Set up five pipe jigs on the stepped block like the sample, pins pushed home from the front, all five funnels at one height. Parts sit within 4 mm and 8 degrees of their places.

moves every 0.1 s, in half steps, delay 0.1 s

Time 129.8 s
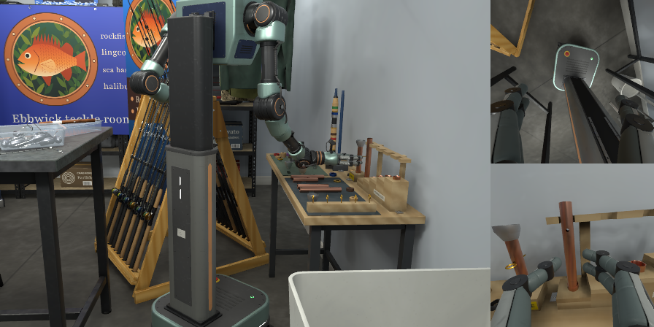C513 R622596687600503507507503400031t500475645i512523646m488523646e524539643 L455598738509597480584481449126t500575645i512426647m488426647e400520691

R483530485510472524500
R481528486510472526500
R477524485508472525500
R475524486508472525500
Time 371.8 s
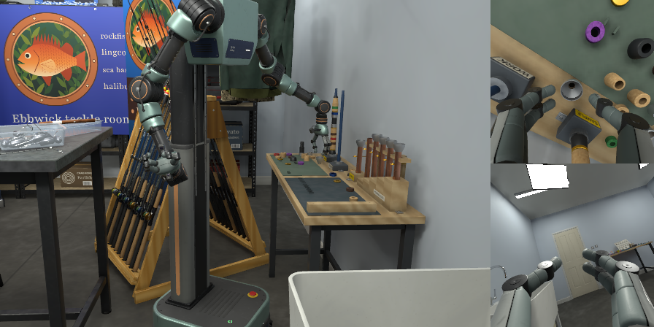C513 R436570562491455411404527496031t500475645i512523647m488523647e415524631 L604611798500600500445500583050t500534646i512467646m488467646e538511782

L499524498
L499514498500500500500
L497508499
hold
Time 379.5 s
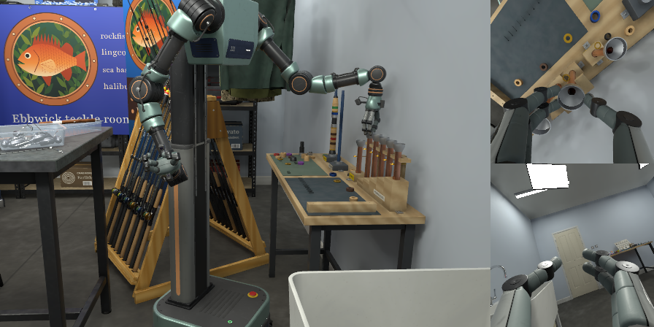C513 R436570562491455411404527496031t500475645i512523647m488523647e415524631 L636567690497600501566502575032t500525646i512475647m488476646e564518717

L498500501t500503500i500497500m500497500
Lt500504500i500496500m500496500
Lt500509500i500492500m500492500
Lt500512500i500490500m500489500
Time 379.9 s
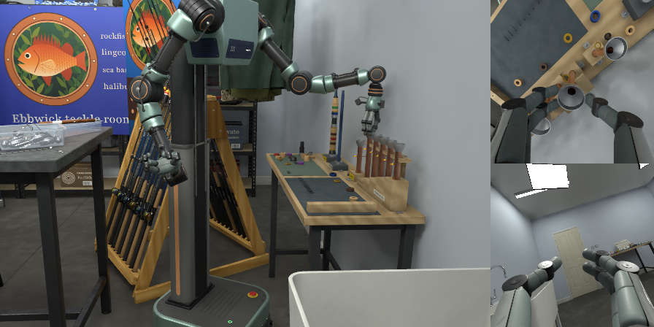C513 R436570562491455411404527496031t500475645i512523647m488523647e415524631 L636567690497600501566502575039t500528646i512471647m488473646e564518717

hold
hold
Lt500502500m500497500
hold
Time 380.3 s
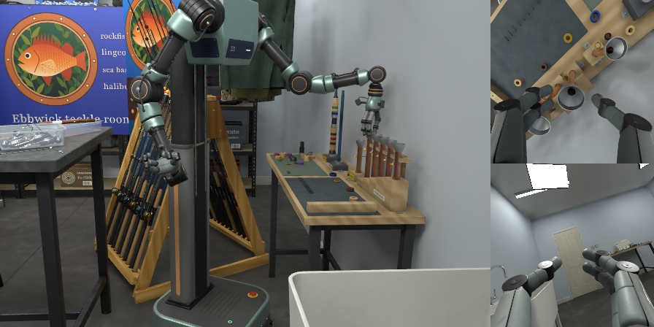C513 R436570562491455411404527496031t500475645i512523647m488523647e415524631 L636567690497600501566502575060t500539646i512462647m488463646e564518717

hold
L498496501
hold
L498494501
L498490501
L496480501
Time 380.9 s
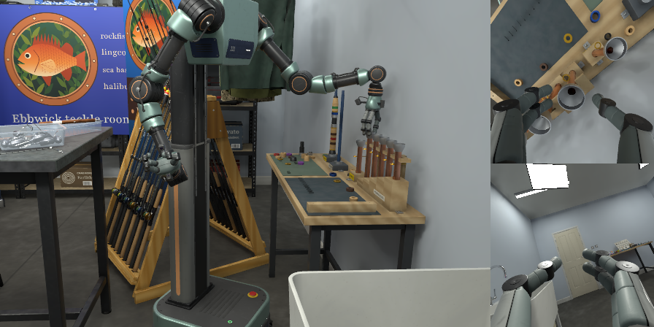C513 R436570562491455411404527496031t500475645i512523647m488523647e415524631 L636566690497600501566502575060t500539646i512462647m488463646e564518717

L493468503499500498500
L481466507500500494500
L466474511501500491500
L453488517501500487500
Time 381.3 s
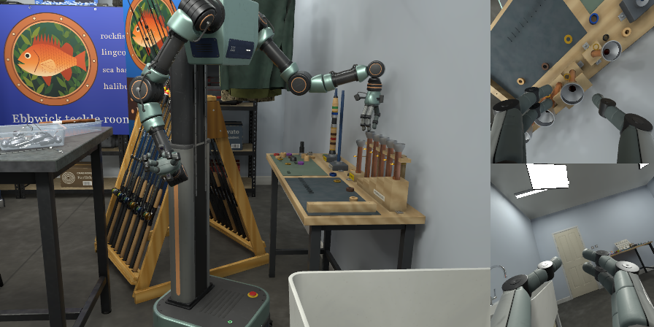C513 R436570562491455411404527496031t500475645i512523647m488523647e415524631 L635561691499600500566500575060t500539646i512462647m488463646e562520719

L442504523502500484500
L433516527502500482500
L429520528502500482500
L423520533503500480500
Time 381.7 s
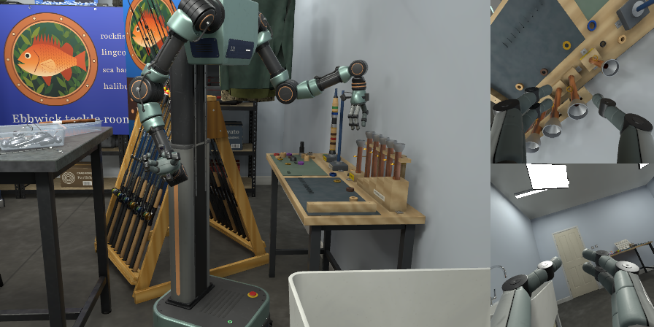C513 R436570562491455411404527496031t500475645i512523647m488523647e415524631 L621562696513599501565490575060t500539646i512462647m488463646e543532728

L415518536502500478500
L415516536502500478500
L417512535501500480500
L429510528500500485500
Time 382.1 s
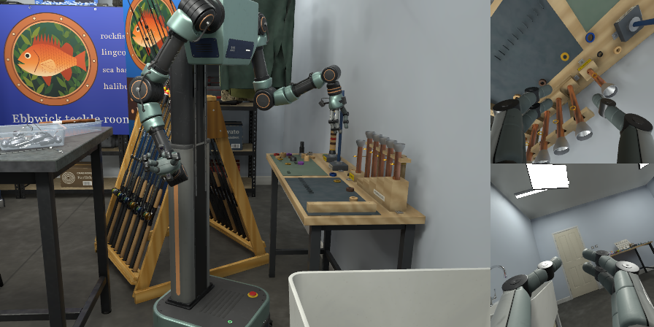C513 R436570562491455411404527496031t500475645i512523647m488523647e415524631 L603566704530596503563478575060t500539646i512462647m488463646e518538740

L454506520500500489500
L477502511500500494500
L493500503
hold
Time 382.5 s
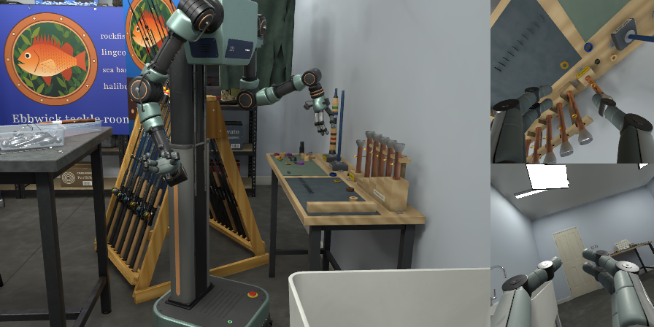C513 R436570562491455411404528496031t500475645i512523647m488523647e415524631 L594567708537593503561474575060t500539646i512462647m488463646e508538744

hold
hold
L498500501
hold
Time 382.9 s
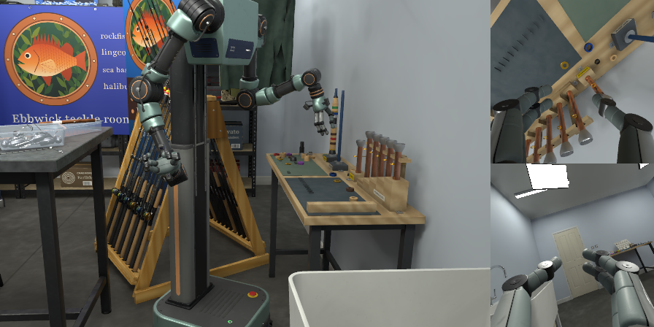C513 R436570562491455411404527496031t500475645i512523647m488523647e415524631 L595567707536593503561474575060t500539646i512462647m488463646e508538744

hold
hold
hold
hold
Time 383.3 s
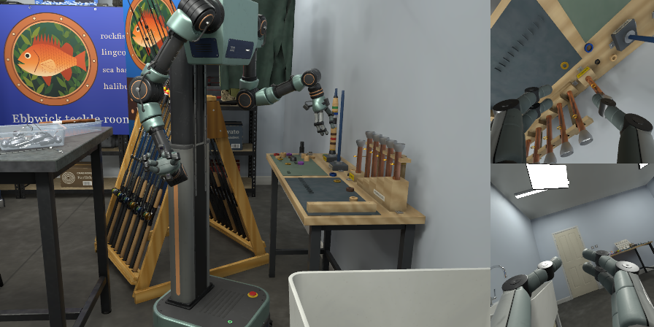C513 R436570562491455411404527496031t500475645i512523647m488523647e415524631 L594567708536593503561474575060t500539646i512462647m488463646e508538744

hold
hold
hold
hold
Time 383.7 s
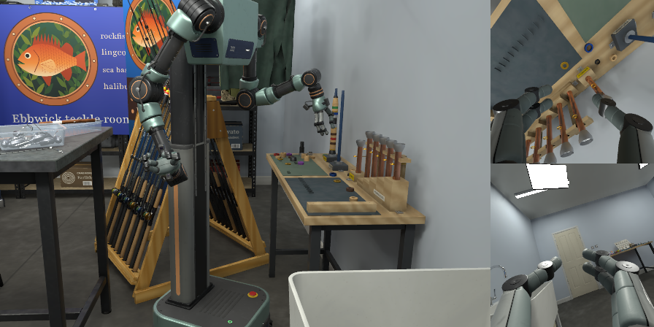C513 R436570562491455411404527496031t500475645i512523647m488523647e415524631 L594567708536593503561474575060t500539646i512462647m488463646e508538744

done
